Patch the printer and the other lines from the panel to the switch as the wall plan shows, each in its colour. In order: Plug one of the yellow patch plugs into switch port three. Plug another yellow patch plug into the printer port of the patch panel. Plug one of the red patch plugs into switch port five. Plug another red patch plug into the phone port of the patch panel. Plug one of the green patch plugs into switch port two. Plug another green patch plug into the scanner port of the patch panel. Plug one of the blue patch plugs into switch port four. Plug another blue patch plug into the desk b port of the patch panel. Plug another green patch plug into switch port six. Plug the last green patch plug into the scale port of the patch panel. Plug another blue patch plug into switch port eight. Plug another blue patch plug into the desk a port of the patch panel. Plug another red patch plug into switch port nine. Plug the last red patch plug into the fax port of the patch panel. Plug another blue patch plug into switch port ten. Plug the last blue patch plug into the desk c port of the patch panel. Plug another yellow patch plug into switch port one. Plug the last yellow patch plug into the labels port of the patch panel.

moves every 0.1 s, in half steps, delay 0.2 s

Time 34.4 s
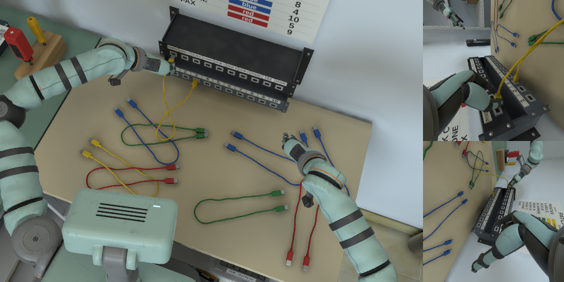C565 R565743360542574552423500563060t513489603i513588604m505537562e593719257 L476753427523572565406500534003t513470604i513448605m505462553e385720365

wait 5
L496496502498498499500
L493496505497496497500
L496496505497498497500
L500496503
L502496504
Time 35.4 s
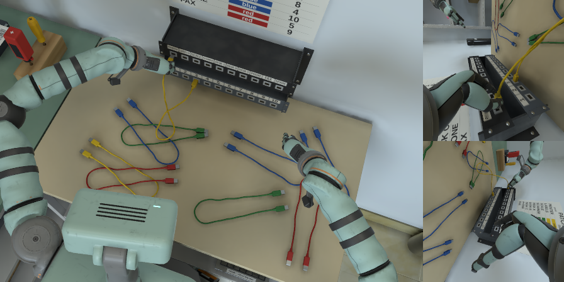C565 R565743360542574552423500563060t513489603i513588604m505537562e593719257 L476753428523572565405501532003t513470604i513448605m505462553e385720365

L501496506
L502498507
L502498507
hold
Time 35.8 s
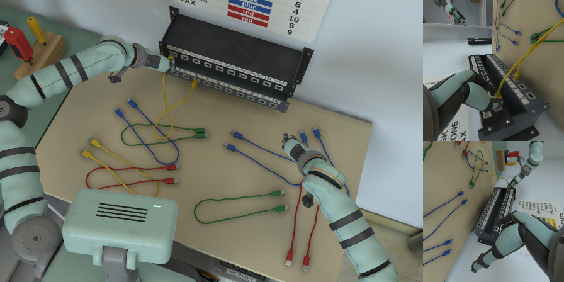C565 R565743360542574552423500563060t513489603i513588604m505537562e593719257 L476753429524573564405502532003t513470604i513448605m505462553e386721366

hold
hold
hold
L499498502
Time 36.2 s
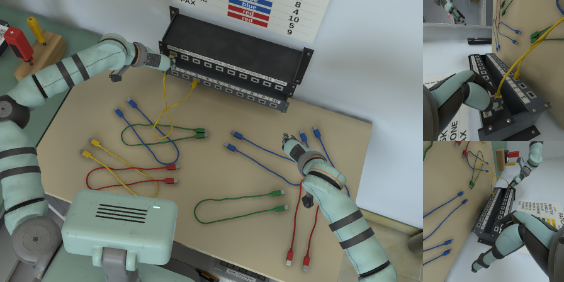C565 R565743360542574552423500563060t513489603i513588604m505537562e593719257 L476753430524573564405502532003t513470604i513448605m505462553e387722366

Lt501481493i503520492
L499498504t503472486i506529485
L499498507t503471485i506529484
L499498507i506529484
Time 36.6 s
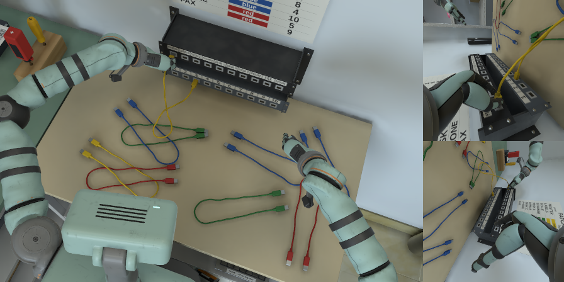C565 R565743360542574552423500563060t513489603i513588604m505537562e593719257 L476753430524573564405502532002t514470604i513448605m505462553e387722366

L498500509
L500498510
L500498513
L499500517
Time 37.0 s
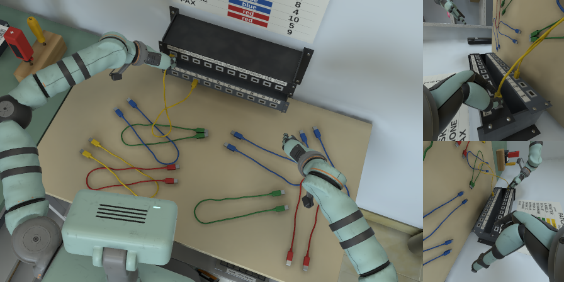C565 R565743360542574552423500563060t513489603i513588604m505537562e593719257 L477753431524573564405502533001t514469604i513448605m505462553e388722367

L501500521
L502502523
L502502520
Lt501471485i505529485
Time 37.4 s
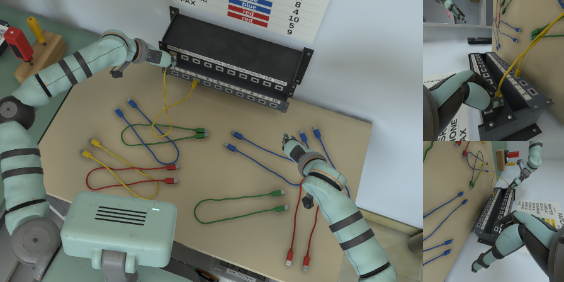C565 R565743359542574552423499563060t513489603i513588604m505537562e593719257 L477753433524573564406502533001t515469604i514448605m505462553e390723368

hold
hold
R497500495500510500500t500505501i500494501 L501502508t500485494i502516494
R493504486498524499500t500511501i500489501 L502502504t499500500i500501500
